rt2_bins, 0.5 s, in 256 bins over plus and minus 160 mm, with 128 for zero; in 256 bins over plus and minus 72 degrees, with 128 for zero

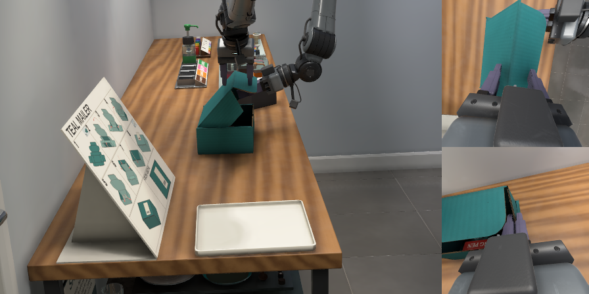R 65 -92 114, 94 12 -33, 13 -99 1, 7. L 52 48 187, 8 -44 -90, -99 -12 -3, 58. Base. Camera -267 1851 607, 19 -93 -32, -98 -19 -5

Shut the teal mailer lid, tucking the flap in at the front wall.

0 108 116 137 128 128 128 201 128 128 128 128 128 128 98 128 128 128
